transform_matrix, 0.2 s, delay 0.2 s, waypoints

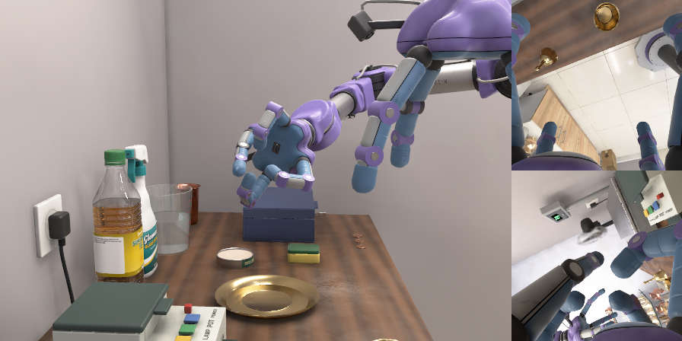R 689 -429 258, 95 27 -18, -32 87 -38, 15, tips 0 0 179, 34 0 132, 0 35 132, -35 0 132. L 736 -33 316, 0 0 -100, -40 -92 0, 195, tips 0 110 179, 110 0 179, 0 -110 179, -110 0 179. Camera 1244 222 410, -66 -73 -18, -74 67 0
right matrix: -0.059 -0.318 0.946 0.689 -0.418 0.869 0.266 -0.429 -0.907 -0.379 -0.184 0.258; gripper: 0.015; thumb: 0.000 0.000 0.179; index: 0.034 0.000 0.132; middle: 0.000 0.035 0.132; ring: -0.035 0.000 0.132
left matrix: 0.917 -0.400 0.000 0.736 -0.400 -0.917 -0.001 -0.033 0.001 0.001 -1.000 0.316; gripper: 0.195; thumb: 0.000 0.110 0.179; index: 0.110 0.000 0.179; middle: 0.000 -0.110 0.179; ring: -0.110 0.000 0.179

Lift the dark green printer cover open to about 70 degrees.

right matrix: -0.233 -0.126 0.964 0.690 -0.007 0.992 0.128 -0.424 -0.972 0.022 -0.232 0.235; middle: 0.000 0.034 0.133
left matrix: 0.916 -0.401 0.001 0.736 -0.401 -0.916 -0.001 -0.034 0.001 0.000 -1.000 0.316
